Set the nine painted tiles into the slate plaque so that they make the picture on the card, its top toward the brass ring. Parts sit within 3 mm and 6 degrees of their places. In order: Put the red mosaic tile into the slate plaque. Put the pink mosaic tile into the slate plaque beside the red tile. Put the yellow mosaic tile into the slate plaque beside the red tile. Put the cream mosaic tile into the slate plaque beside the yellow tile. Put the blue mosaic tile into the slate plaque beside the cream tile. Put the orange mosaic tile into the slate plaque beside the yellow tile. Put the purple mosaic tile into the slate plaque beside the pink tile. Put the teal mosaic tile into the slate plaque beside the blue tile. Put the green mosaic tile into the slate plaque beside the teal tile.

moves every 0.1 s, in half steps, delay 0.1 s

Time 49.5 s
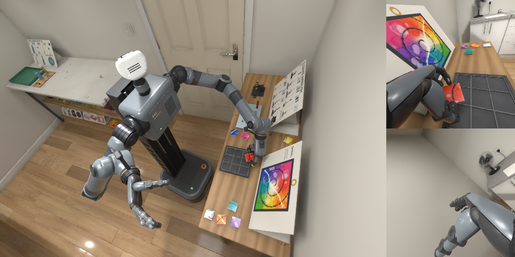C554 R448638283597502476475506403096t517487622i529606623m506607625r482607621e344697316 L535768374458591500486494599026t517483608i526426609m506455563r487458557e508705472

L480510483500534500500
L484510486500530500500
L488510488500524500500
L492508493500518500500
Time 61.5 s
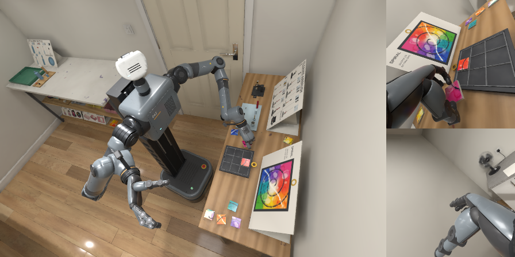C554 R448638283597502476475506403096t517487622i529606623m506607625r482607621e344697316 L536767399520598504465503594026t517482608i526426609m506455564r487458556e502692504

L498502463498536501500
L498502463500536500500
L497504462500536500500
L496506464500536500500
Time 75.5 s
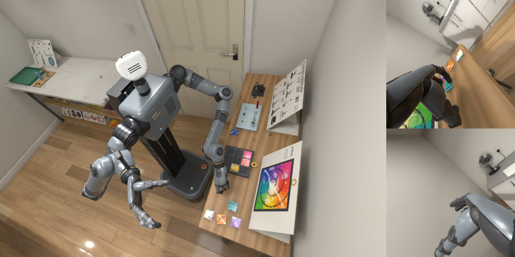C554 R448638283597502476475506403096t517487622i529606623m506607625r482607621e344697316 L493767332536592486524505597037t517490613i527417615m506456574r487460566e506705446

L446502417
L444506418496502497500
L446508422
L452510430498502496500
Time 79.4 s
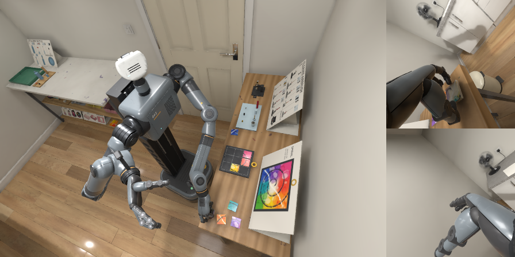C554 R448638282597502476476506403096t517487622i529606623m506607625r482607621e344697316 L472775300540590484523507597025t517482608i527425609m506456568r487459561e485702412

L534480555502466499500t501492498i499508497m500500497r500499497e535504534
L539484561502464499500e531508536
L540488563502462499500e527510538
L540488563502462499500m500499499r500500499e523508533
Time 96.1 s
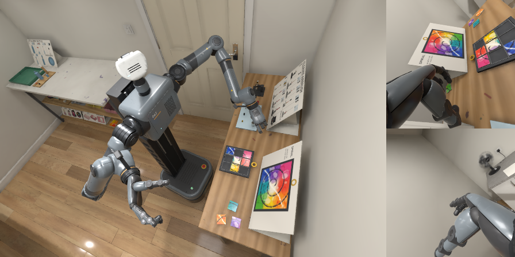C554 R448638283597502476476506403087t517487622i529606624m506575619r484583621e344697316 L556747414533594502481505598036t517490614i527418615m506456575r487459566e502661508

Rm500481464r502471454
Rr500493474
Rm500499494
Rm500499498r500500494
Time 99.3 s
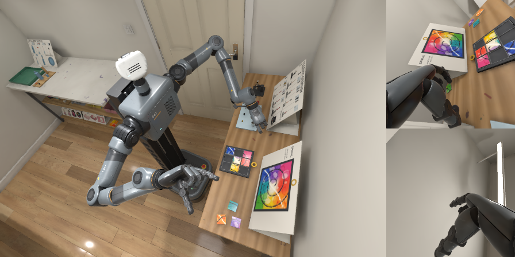C554 R481638285566498425566454559071t517487622i529605624m506544575r487540567e357693307 L556747414533594502481505598036t517490614i527418615m506456575r487459566e502661508

R523638475587508527500e503494496
R515636490578508528500e503494496
R505628502570508530500e501494497
R499616512561508530500e503494496
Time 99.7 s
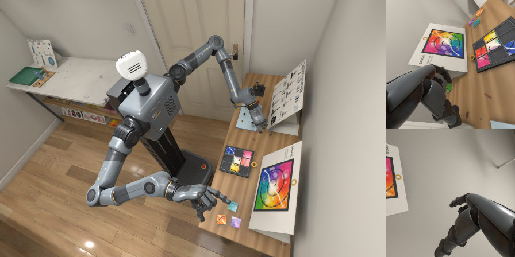C554 R485669281557554438579442522071t517487622i529605624m506544575r487540567e357692307 L556747413533594502481505598036t517490614i527418615m506456575r487459566e502661508

R494602521553508527500e503492496
R491586522545508524500e501494497
R490572520537506522500e501492497
R491556518528504517500e505494497
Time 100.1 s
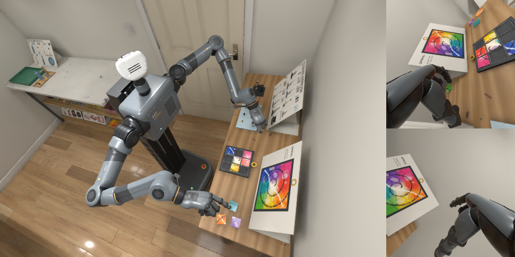C554 R484689285543581459588453499071t517487622i529605623m506544575r487540567e357692306 L556746414533594502481505598036t517490614i527418615m506456575r487459566e502661508

R492540515520504514500e504498498
R495524512513502509500
R496510506
R498504501501500502500
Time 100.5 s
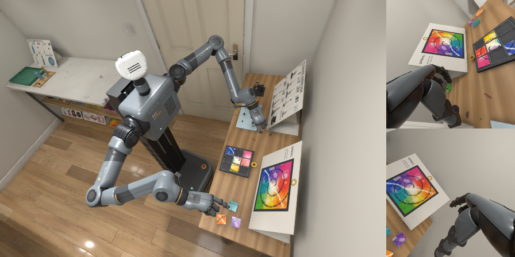C554 R482699289533591473593463490071t517487622i529605624m506544575r487540567e358691306 L556747414533594502481505598036t517490614i527418615m506456575r487459566e502661508

hold
hold
hold
Re506520504
Re520552510
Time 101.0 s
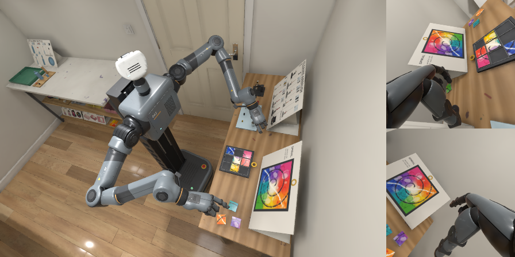C554 R482699289532591473593464490071t517487622i529605623m506544575r487540567e358691306 L556747414533594502481505598036t517490614i527418615m506456575r487459566e502661508

Re530572516
R501498502e539576521
Re544574525
Re547570528
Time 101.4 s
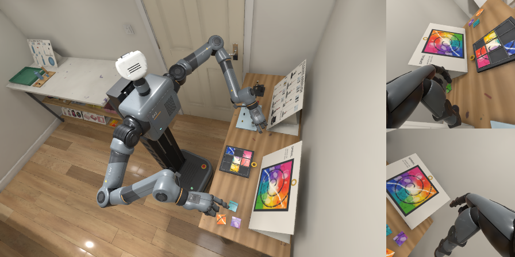C554 R482699288532591473593464489071t517487622i529605624m506544575r487540567e364704309 L556746414533594502481505598036t517490614i527418615m506456575r487459566e502661508

Re552566533
R502498499e555562535
Re559556538
Re560552540
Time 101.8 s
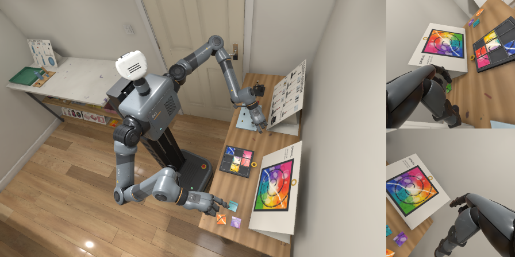C554 R482699288532591473593464489071t517487622i529605623m506544575r487540567e374719316 L556746414533594502481505598036t517490614i527418615m506456575r487459566e502661508

Re553540534
hold
hold
hold
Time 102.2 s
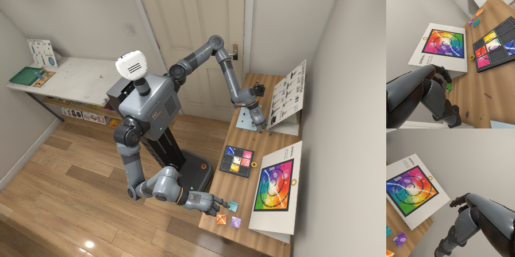C554 R482699289532591473593464489071t517487622i529605623m506544575r487540567e384727323 L556747414533594502481505598036t517490614i527418615m506456575r487459566e502661508

R503508501498504501500t500502501i499494502
R507516501499510503500t500507502i499487502
R513528498500518504500t500511502i499484499
R516536497499526507500t500510501i499489497
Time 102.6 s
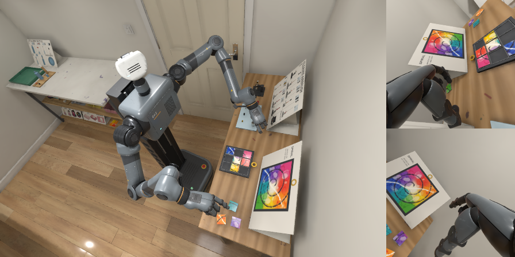C554 R482701288530591471593465486066t517489623i528599625m506544575r487540567e384727323 L556746413533594502481505598036t517490614i527418615m506456575r487459566e502661508

R520544495500530509500t500511499i500491491
R521548497502534508500t500510493
R521552497503536510500t500510491
R522552496503536510500t500511498i499493498m500500499r500500499
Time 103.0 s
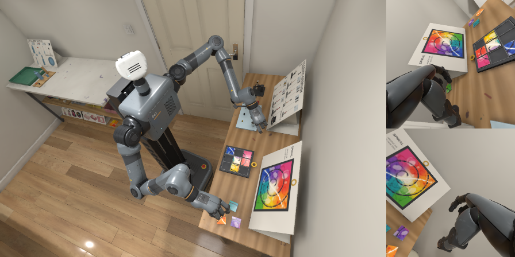C554 R486710287518593467589470466043t517504623i527584618m506544575r487540567e388729325 L556746414533594502481505598036t517490614i527418615m506456575r487459566e502661508

R521552497502536508500t500498502i500499499m500501500r500500501
R520554499502538508500t500500497m500501500r500500501
R514554502502538508500t500505497i500496499m500500499r500500499
R510556502503536505500t500499496i500502499m500499500r500500499
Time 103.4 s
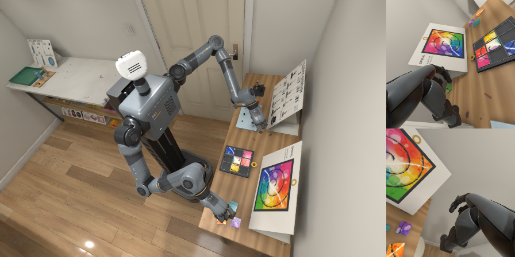C554 R489720286505594466580476445036t517510620i527580616m506544575r487540567e395730328 L556747414533594502481505598036t517490614i527418615m506456575r487459566e502661508

R504556505503536505500t500502500i500497499
R500556504503536505500t500497498i500504500m500500501r500500501
R496558506501536506500t500499498
R493558508501536506500
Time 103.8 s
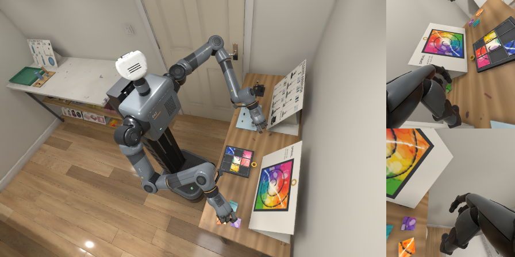C554 R491734287490595469560481422034t517511616i527580615m506543575r487540566e401732333 L556747414533594502481505598036t517490614i527418615m506456575r487459566e502661508

R493556508502538508500
R493556508504538507500
R492556506502536508500
R490556507502536508500
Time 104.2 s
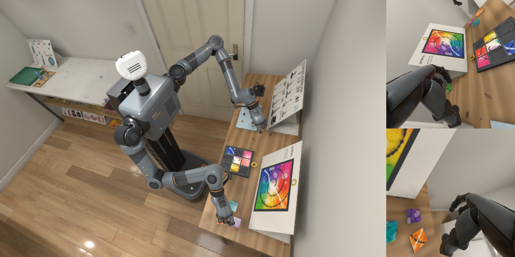C554 R489746289477594475537485408037t517510614i527582615m506544575r487540567e407734338 L556746414533594502481505598036t517490614i527418615m506456575r487459566e502661508

R490554507504536507500
R490554507504536507500
R492554506504536507500
R492554506504536509500
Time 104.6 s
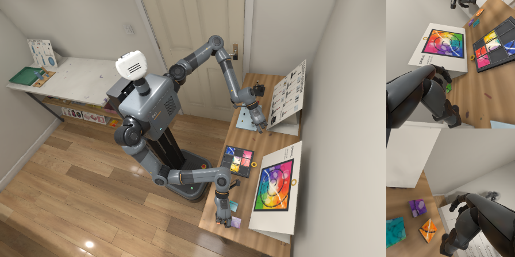C554 R486758291466593485512489401037t517510614i527582615m506544575r487540567e413734343 L556746414533594502481505598036t517490614i527418615m506456575r487459566e502661508

R491548504505532506500
R493542504504526505500
R495532504504520505500
R497522504504514503500
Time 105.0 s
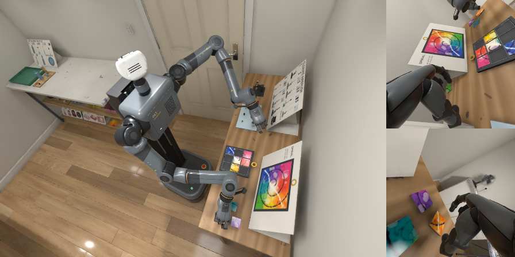C554 R484769293460591497489492401037t517510614i527582615m506544575r487540567e421731346 L556747414533594502481505598036t517490614i527418615m506456575r487459566e502661508

R498510501501508502500
hold
hold
hold
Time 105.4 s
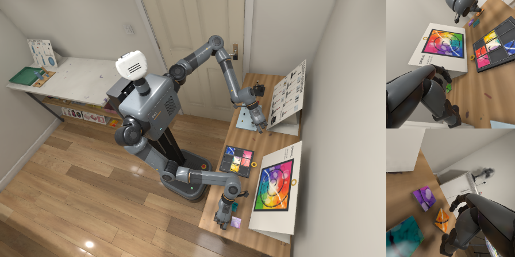C554 R484772293458591501482493402037t517510614i527582615m506544575r487540567e423730346 L556747414533594502481505598036t517490614i527418615m506456575r487459566e502661508

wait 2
R498502496
R496506493502502499500
R495506489
R497506490500502500500
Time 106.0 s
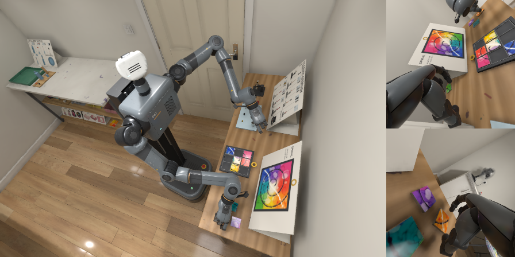C554 R483772292458591502481494402037t517510614i527582615m506544575r487540567e423730346 L556747414533594502481505598036t517490614i527418615m506456575r487459566e502661508

R497506490500502500500
R499508494
R499510498
R500512500
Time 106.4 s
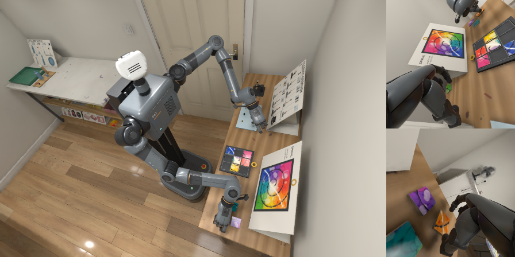C554 R483774290458591503480494402037t517510614i527582615m506544575r487540567e424730345 L556747414533594502481505598036t517490614i527418615m506456575r487459566e502661508

R498512501
R500512500
R500512500
R500510500
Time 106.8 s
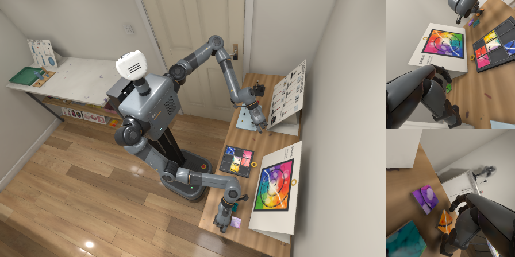C554 R483777290458591503480494402037t517510614i527582615m506544575r487540567e424730346 L556747414533594502481505598036t517490614i527418615m506456575r487459566e502661508

R498498501
hold
hold
hold
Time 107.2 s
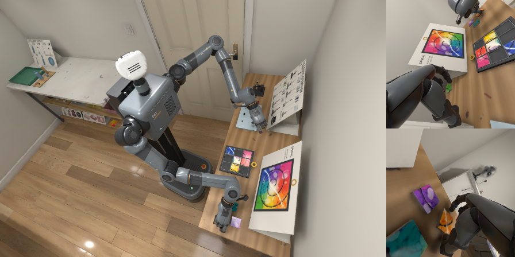C554 R483776291458591503480494402037t517510614i527583615m506544575r487540567e424730346 L556747414533594502481505598036t517490614i527418615m506456575r487459566e502661508

R500500500
hold
hold
R500504500
R500506500t501505494i500495494
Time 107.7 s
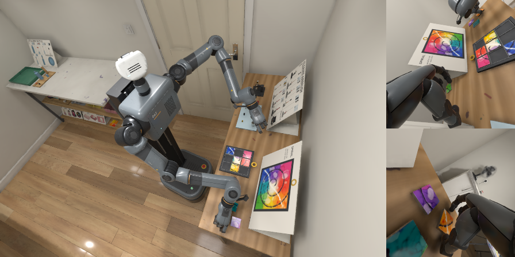C554 R483777291458591503480494402037t517510614i527583615m506544575r487540567e424730346 L556746414533594502481505598036t517490614i527418615m506456575r487459566e502661508

Rt501505494
Rt501505495i500495495
Rt500504498i500496498
Rt500504499i500496499
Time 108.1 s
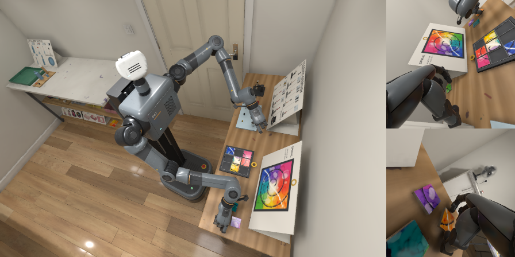C554 R483777291458591503480494402029t518515608i527578609m506544575r487540567e424730346 L556747414533594502481505598036t517490614i527418615m506456575r487459566e502661508

Rt500505500i500495500
Rt500501500i500500501
Rt500502499i500498499m500500499r500500499
Rt500503499i500497499m500500497r500500497
Rt500504499i500496499
R500496500t501505499i500495499m500500497r500500497
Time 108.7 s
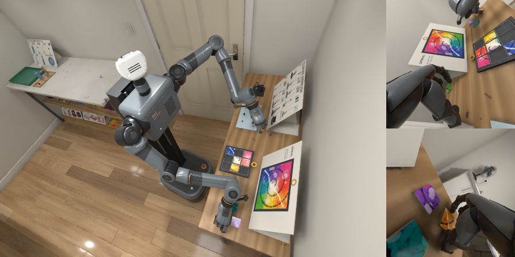C554 R483777291458591503480494402025t517517608i527575609m506544574r487540566e424730346 L556747414533594502481505598036t517490614i527418615m506456575r487459566e502661508

R500488500m500500497r500500497
R500480500t501506499i500494498m500500497r500500497
R500472500t501507499i500493498m500500497r500500497
R500474500
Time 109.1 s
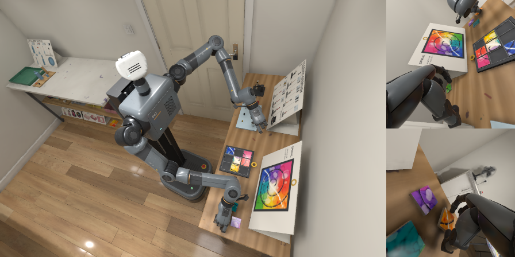C554 R483774291458591503480494402025t517518608i527575609m506544570r487540561e424730346 L556747414533594502481505598036t517490614i527418615m506456575r487459566e502661508

Ri500492498m500500497r500500497
hold
hold
R501494502500496500500t501508498m500500497r500501499
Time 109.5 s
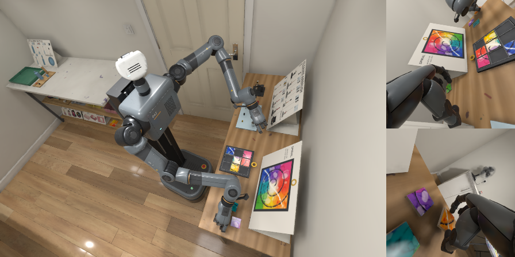C554 R483772291458591503480494402025t517517608i526574609m506544567r487540558e424730345 L556747414533594502481505598036t517490614i527418615m506456575r487459566e502661508

R503488505500488500500
R505486511500480500500
R509488518500474500500m500501499r500501499
R512490525500468500500
